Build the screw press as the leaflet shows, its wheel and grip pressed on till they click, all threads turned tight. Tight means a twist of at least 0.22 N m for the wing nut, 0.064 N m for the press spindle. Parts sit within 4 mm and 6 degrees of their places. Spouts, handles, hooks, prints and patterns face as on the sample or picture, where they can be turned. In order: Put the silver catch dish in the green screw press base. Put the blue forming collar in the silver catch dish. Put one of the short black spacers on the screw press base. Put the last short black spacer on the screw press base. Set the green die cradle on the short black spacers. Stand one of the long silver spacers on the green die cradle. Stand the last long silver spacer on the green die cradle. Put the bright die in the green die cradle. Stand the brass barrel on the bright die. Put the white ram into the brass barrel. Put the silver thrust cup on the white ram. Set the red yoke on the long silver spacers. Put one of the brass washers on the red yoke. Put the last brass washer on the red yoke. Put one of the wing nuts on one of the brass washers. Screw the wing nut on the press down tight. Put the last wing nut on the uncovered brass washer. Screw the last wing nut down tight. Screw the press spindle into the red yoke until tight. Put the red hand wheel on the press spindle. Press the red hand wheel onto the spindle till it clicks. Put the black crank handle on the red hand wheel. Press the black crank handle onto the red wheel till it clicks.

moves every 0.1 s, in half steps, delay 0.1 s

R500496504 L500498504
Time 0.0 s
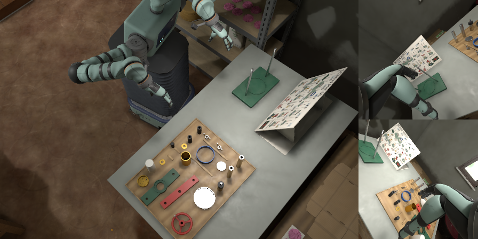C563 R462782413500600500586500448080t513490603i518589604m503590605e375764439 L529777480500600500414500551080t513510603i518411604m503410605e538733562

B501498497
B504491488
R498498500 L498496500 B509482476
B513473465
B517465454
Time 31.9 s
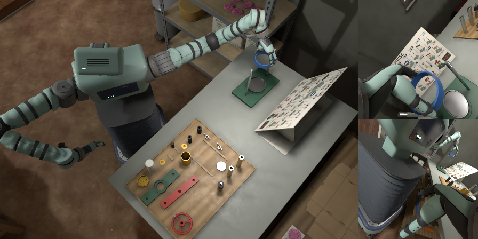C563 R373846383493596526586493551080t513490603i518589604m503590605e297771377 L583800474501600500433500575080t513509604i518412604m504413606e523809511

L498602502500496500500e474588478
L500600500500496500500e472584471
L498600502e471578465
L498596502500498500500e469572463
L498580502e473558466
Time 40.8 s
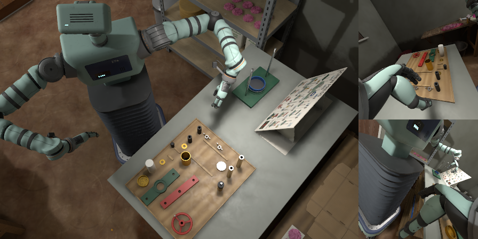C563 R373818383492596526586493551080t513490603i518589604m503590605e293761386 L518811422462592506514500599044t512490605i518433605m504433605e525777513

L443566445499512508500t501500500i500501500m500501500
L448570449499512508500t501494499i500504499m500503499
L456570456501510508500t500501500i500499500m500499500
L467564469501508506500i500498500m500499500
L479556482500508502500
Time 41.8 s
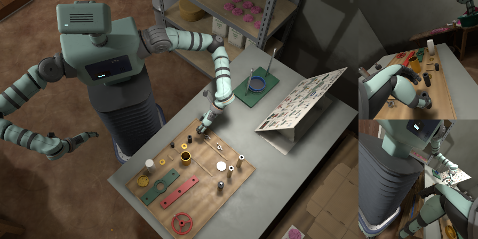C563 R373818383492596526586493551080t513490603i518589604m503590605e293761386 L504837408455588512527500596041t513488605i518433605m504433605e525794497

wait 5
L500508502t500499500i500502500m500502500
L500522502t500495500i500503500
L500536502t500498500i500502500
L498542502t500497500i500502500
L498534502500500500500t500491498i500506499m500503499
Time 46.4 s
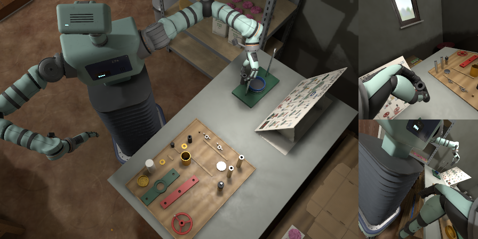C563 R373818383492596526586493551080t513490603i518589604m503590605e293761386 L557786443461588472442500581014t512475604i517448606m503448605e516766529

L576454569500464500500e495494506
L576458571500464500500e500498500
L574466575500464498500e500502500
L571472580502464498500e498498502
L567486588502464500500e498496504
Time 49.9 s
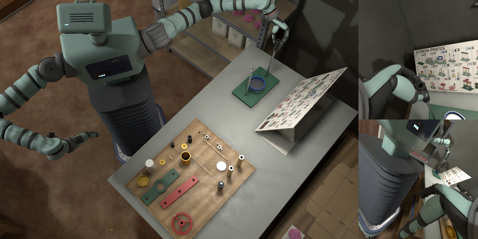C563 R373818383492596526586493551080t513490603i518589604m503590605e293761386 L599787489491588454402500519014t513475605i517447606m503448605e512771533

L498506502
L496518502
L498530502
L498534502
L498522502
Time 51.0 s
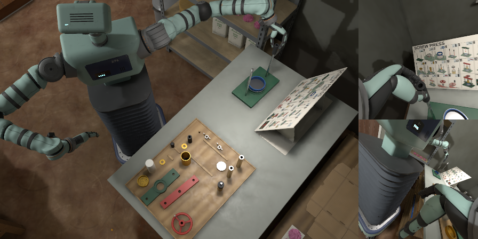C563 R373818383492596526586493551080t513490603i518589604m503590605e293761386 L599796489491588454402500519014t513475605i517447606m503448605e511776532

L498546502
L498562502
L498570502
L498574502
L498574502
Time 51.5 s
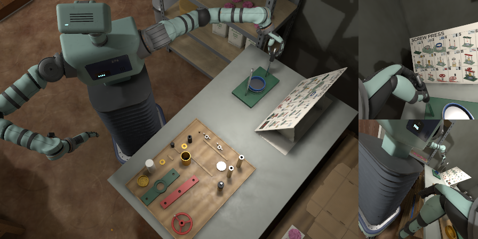C563 R373818383492596526586493551080t513490603i518589604m503590605e293761386 L599811489491588454402500519014t513475605i517447606m503448605e509783531

L498574502502500498500
L498574502
L496572502
L496570502
L498568502
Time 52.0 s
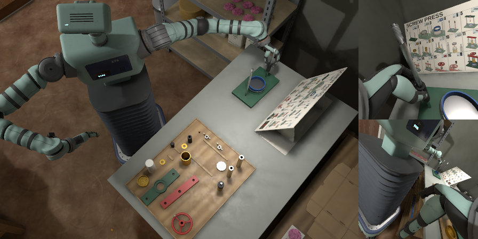C563 R373818383492596526586493551080t513490603i518589604m503590605e293761386 L598833489492589454402501519014t513475605i517447606m503448605e507794526

L498552502
L498536502
L498522502
L498510502
hold
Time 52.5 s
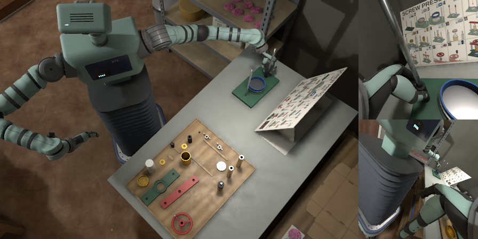C563 R373818383492596526586493551080t513490603i518589604m503590605e293761386 L598845489492589455402501520014t513475605i517447606m503448605e507801522

hold
Lt500488496i500510497m501504498
Lt500496499i500503499m500501499
L498494502t500501500i500499500m500499500
L498492504t500501500i500498500
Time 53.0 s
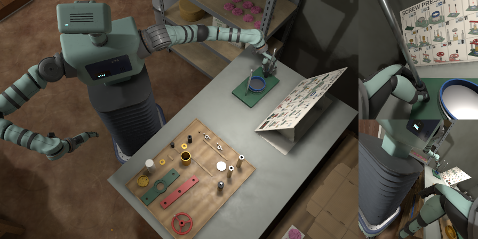C563 R373818383492596526586493551080t513490603i518589604m503590605e293761386 L598845489492589455402501519015t512476605i517447606m503448605e507801521

L501490514t500502500i500498500m500498500
L500486528t500502500i500498500m500497500
R498498502 L484472543500504500500t500505500i500494500m500494500
L465460551500508500500t500510500i500490499m500489500
L435462551498512500500t500510500i500490499m500489500
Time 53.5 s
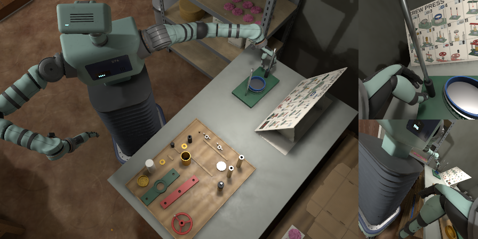C563 R373818383492596526586493551080t513490603i518589604m503590605e293761386 L596841496491589455402501521024t512479605i517442606m503443605e506799524

L411470549498514500500
L400476545498516502500i500497500
L398478543496518502500e420502545
L398480539496518502500e420502537
L397482533496518502500
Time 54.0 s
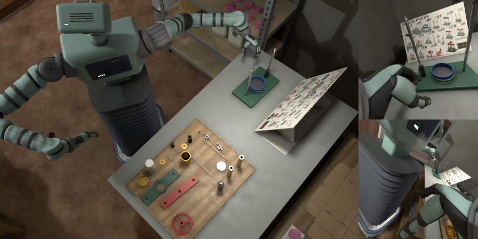C563 R373818383492596525586493551080t513490603i518589604m503590605e293761386 L572834509485588455406501535042t512488605i517433605m503433605e487798539

L394482513498520504500
L397478489498520504500
L407476460496522504500
L420476433496522504500
L435480414496522504500e474506500
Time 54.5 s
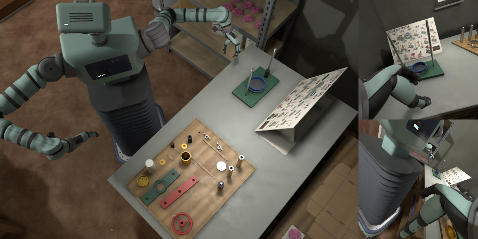C563 R373818383492596525586493551080t513490603i518589604m503590605e293761386 L545829506476587457414501551042t512488605i517433605m503433605e466796547

L450480403496522504500
L463480396496522504500
L471480393496522504500
L475482389496522504500e551510486
L480482388496522504500e562514479
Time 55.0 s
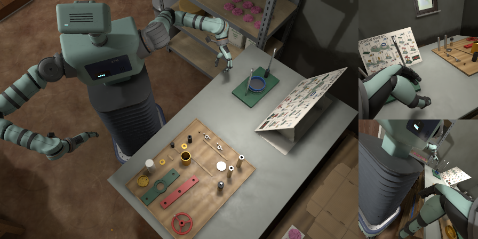C563 R373818383492596525586493551080t513490603i518589604m503590605e293761386 L533824479465586462426500567042t512488605i517433605m503433605e466796546

L483484390496522502500e571512474
L483484390496522502500e577510469
L481484390498524504500e582514461
L477484392498524504500
L475486391498524502500
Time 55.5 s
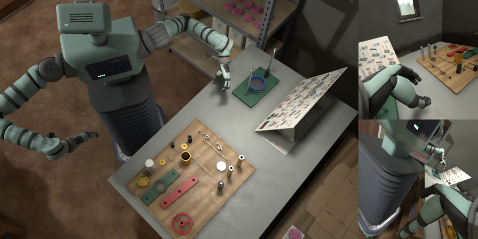C563 R373818383492596526586493551080t513490603i518589604m503590605e293761386 L527820449455584469442499582042t512488605i517433605m503433605e486799538

L471488393496524502500
L467490395496524504500e573512426
L461494396498526504500e567516418
L453498400498526502500e558514415
L444504405498526502500e545516416
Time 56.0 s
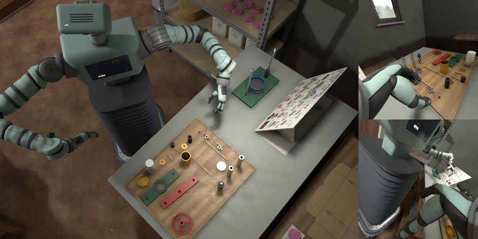C563 R373818383492596526586493551080t513490603i518589604m503590605e293761386 L518819420446582480464499593042t512488605i517433605m503433605e508802520

L431512416498526504500e531522418
L422522427498526504500e517528423
L423536439498526504500e502534428
L428546448498526504500e492540435
L445552461498522504500e485538446
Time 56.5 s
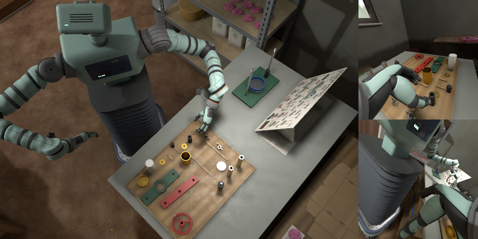C563 R373818383492596525586493551080t513490603i518589604m503590605e293761386 L499826400440580493488499599042t512488605i517433605m503433605e515808499

L466552477498518502500e481532462
L483540490498514500500e484522477
L492524497500508500500
L496510500
hold
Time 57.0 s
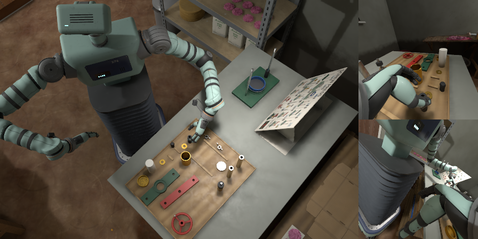C563 R373818383492596526586493551080t513490603i518589604m503590605e293761386 L492837395438579501501500600042t512488605i517433605m503433605e511815490

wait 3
L502498502
hold
L502498502
hold
hold
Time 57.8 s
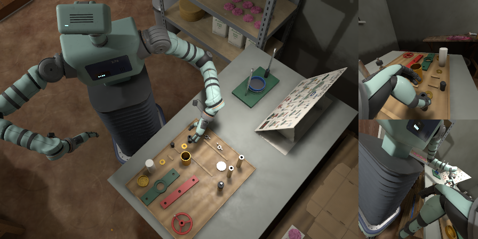C563 R373818383492596526586493551080t513490603i518589604m503590605e293761386 L492837395439579501501500600042t512488605i517433605m503433605e511815490

hold
L498508502t500498500i500502500m500502500
L496520502t501493499i500503500
L496534502t500496500i500502500
L498542502t500497500i500502500
L500534504t500493499i500505499m501503499
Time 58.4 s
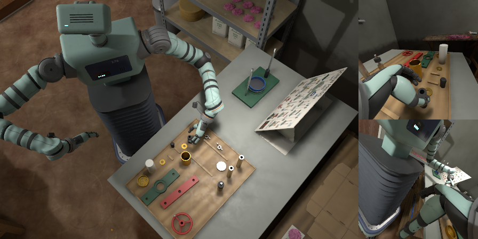C563 R373818383492596526586493551080t513490603i518589604m503590605e293761386 L492845395438579501501500600035t513484604i517436605m503435605e508818490

L500522502t500499500i500501500m500501500
Lt501494499i500504500m500503500
L500500502t500503500i500499500m500501500
Lm500501500
Li500499500
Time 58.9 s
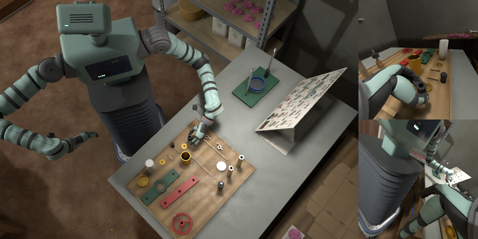C563 R373818383492596526586493551080t513490603i518589604m503590605e293761386 L492848395439579501501500600029t513480604i517439605m503438605e507819490

Lt500499500i500502500m500502500
Lt500496500i500504500m500505500
hold
Li500504500m500505500
Lt500497500i500504500m500505500
Lm500505500
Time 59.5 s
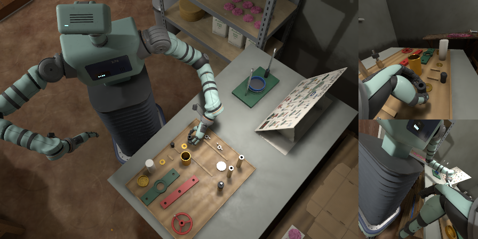C563 R373818383492596526586493551080t513490603i518589604m503590605e293761386 L492848395439579501501500600024t513479604i517442605m503443605e507819490

Lt500497500i500504500m500505500
Lt500497500i500504500m500505500
Lt500501500m500499500
Lm500499500
Lt500495499m500502499
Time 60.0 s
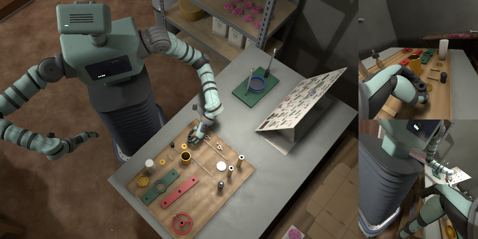C563 R373818383492596526586493551080t513490603i518589604m503590605e293761386 L492848395439579501501500600018t513478604i517447605m503448606e507819490

Lt501488497i500505498m500505498
hold
L500492502
L500482502i500505499
L500468502
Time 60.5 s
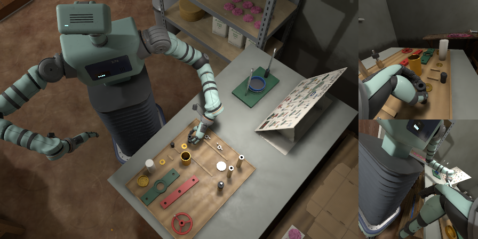C563 R373818383492596526586493551080t513490603i518589604m503590605e293761386 L492848395439579501501500600015t513476604i518448605m503448605e507819490

L502454504e514488503
L516438519500494502500e516478519
L533428539500488502500
L544430552500484500500t500490498i499506498m501505499
L551434559500480500500t501488497i499507497m501506498
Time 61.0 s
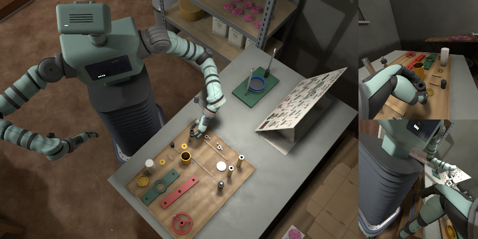C563 R373818383492596526586493551080t513490603i518589604m503590605e293761386 L497832401439579497495500600015t513476604i518448605m503448605e513810499

L557436563500480502500t501487496i499508497
L557438563500482502500e501462562
L559438563500482500500e497464556
L559438563500480500500
L559440561500480500500
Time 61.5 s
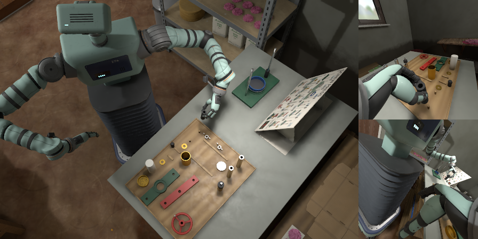C563 R373818383492596526586493551080t513490603i518589604m503590605e293761386 L511817416440579486478500598014t513475604i517448605m504448605e514801513

L561440564500480500500
L563442562500480500500
L567444560500482500500e493468532
L569448560502482500500e494470528
L571448558502480500500e496470522
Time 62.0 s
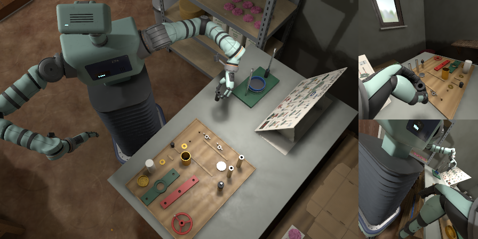C563 R373818383492596526586493551080t513490603i518589604m503590605e293761386 L530800433444579474459500591014t513475604i517448605m504448605e511789527

L571448556500480500500e498468520
L571450556500480500500e503466514
L573450557500480500500e505468510
L575452557500480500500
L573458557500482500500
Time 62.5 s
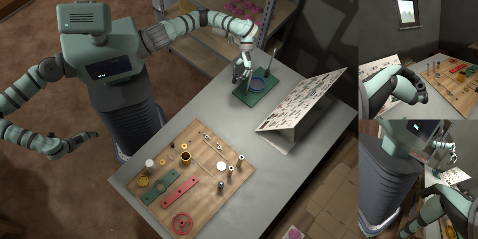C563 R373818383492596526586493551080t513490603i518589604m503590605e293761386 L551787448449579465443500582014t513475604i517448605m504448605e512780530

L570464554500482500500
L560480547500484500500
L547496538500488500500
L528506525500492498500
L513512511500494498500
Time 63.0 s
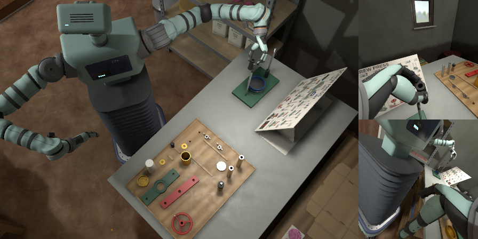C563 R373818383492596526586493551080t513490603i518589604m503590605e293761386 L566781459454578458433499574014t513475604i517448605m504448605e514775530

Lt500489497i500506498
Lt500492498i500504499m500505498
L498496504
Lt500491498
hold
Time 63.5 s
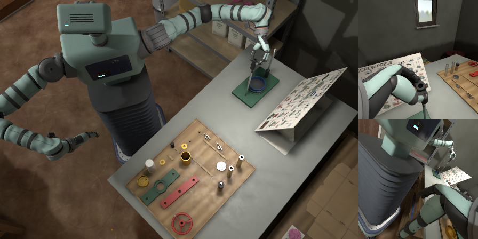C563 R373818383492596526586493551080t513490603i518589604m503590605e293761386 L568783460455579457431500572015t513476604i517448605m504448605e513776530

hold
L496496502
hold
hold
L496496502502500496500
L496496500507500493500
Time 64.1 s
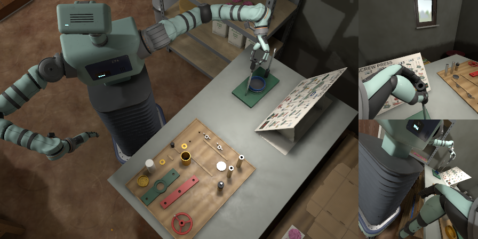C563 R373818383492596526586493551080t513490603i518589604m503590605e293761386 L568783460455579457431500572015t513476604i517448605m504448605e513776530

L496498500507500491500
L496498500505500490500
L496500500
L496502502
L498504502
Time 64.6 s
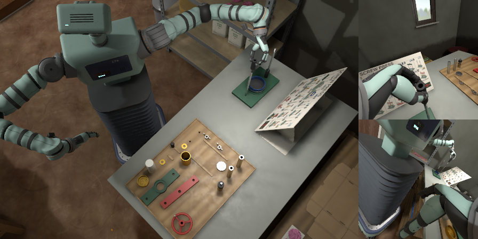C563 R373818383492596526586493551080t513490603i518589604m503590605e293761386 L568784460461583461431501572015t513476604i517448605m504448605e512777531

L498504502
L498504502
L498504502
L498502502
hold
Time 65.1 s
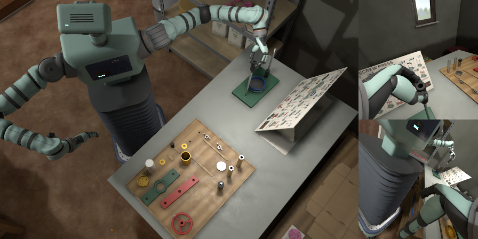C563 R373818383492596526586493551080t513490603i518589604m503590605e293761386 L568786460461583461431501572015t513476604i517448605m504448605e512778530

hold
hold
L498506502
L498518502
L498530502
L498536504
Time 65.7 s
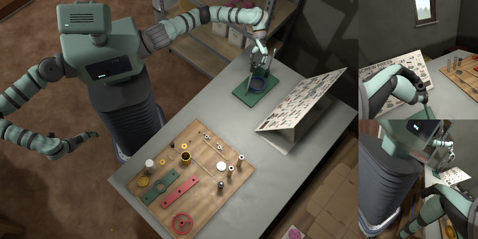C563 R373818383492596526586493551080t513490603i518589604m503590605e293761386 L568790460461583461431501572015t513476604i517448605m504448605e511780530

L498522502
L498504502
hold
hold
L498508502
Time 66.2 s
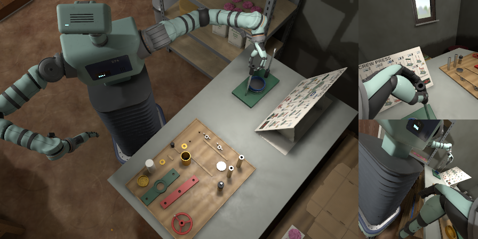C563 R373818383492596526586493551080t513490603i518589604m503590605e293761386 L568794460461583461431501572015t513476604i517448605m504448605e511782530

L498524502
L498546502e491536491
L498562502
L498572502
L498574502
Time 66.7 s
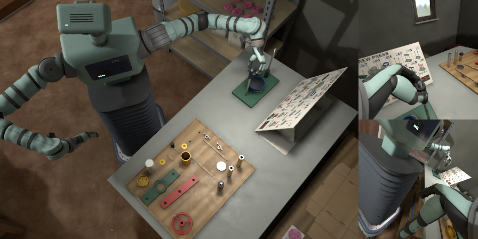C563 R373818383492596526586493551080t513490603i518589604m503590605e293761386 L568805460461583461431501572015t513476604i517448605m504448605e509789529

L498574502t500489497i500505499
L498574504t501488496i500506498m500506497
L498572504t501486496i500507498
L498572502t501487496m500507497e484542477
L498572502502500498500e486542473
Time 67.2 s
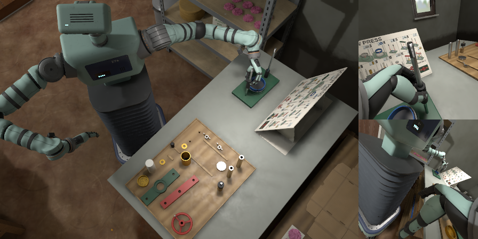C563 R373818383492596526586493551080t513490603i518589604m503590605e293761386 L568826460461583461431501572014t513475604i518448605m503448605e504801525

L498568502
L498552502
L498536502
L498522502
L498512502t500490497i500506498m501506498
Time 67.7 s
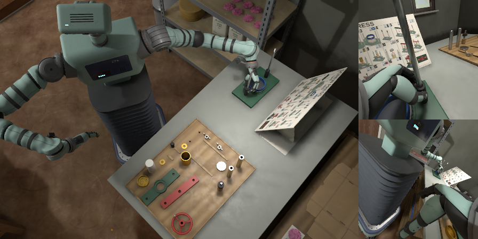C563 R373818383492596526586493551080t513490603i518589604m503590605e293761386 L568843460461584461431501572014t513475604i518448605m503448605e501809519

Lt500492498i500504499m501505498
hold
hold
L498496502t500496499i500502499m500503499
L498494502t500499500i500501500m499500500
Lt500501500i500499500m500499500
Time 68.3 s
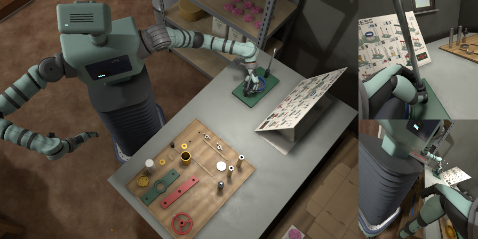C563 R373818383492596526586493551080t513490603i518589604m503590605e293761386 L568845460461584462431501572016t513476604i518447605m503447606e501810518

L500494504t500502500i500499500m500498500
L507490511t500502500i500498500m500498500
L517484517t500503500i500497500m500497500
L522464524t500508500i500491500m500491500
L524438524500500498500t500514500i500485499m500486499
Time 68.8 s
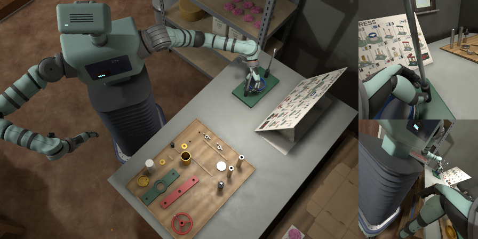C563 R373818383492596526586493551080t513490603i518589604m503590605e293761386 L571841463461584461431501572024t513480604i518443605m503442606e504807519

L519414514502500498500t500518501i500482500m500482500
L514398497502502498500t500520500i500482500m500481500
L521396486502502496500t500519500i499485501m500482500
L532402477502502496500t500512499i499489500
L547422462502502498500i500494499e555452463
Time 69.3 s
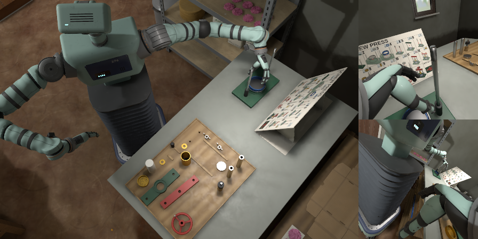C563 R373818383492596526586493551080t513490603i518589604m503590605e293761386 L577818463463585464432501573073t512504605i518418606m503418606e510795523

L559444445502500498500e560460439
L539466423502500496500
L506484408503502494500i500497499
L472496405505502494500
L446500409505502494500
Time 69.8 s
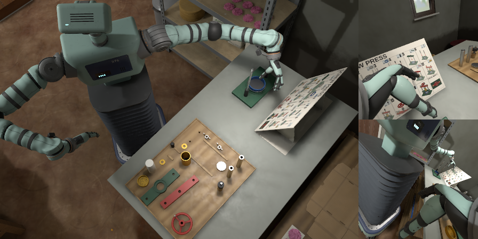C563 R373818383492596526586493551080t513490603i518589604m503590605e293761386 L584808440465588468433500574078t512507604i518417606m503414605e524786509

L431502416503502494500
L425504421
L420506423502502496500
L418506425503502494500e501512488
L416506426502502496500
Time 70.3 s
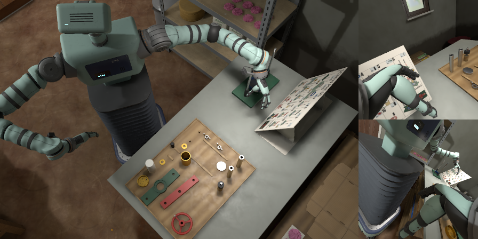C563 R373818383492596525586493551080t513490603i518589604m503590605e293761386 L567810421468590472434500575079t512507604i518417606m503414605e523788509

L416506428502504496500
L414504428502504496500
L414504430502504496500e515500461
L414504430503504494500e516502453
L414504432505502494500e517502445
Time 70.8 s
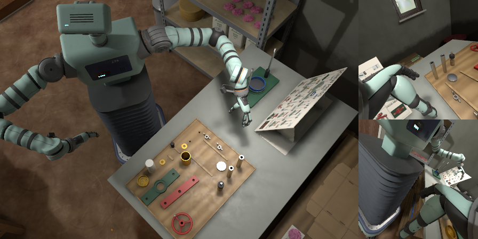C563 R373818383492596526586493551080t513490603i518589604m503590605e293761386 L542813399472593476436501577079t512507604i518417606m503414605e527788499

L413504434505502494500e516502437
L411504434503504494500e511508425
L411502434503504494500e507512420
L411504434504504496500e500518410
L411504436505504494500e492524405
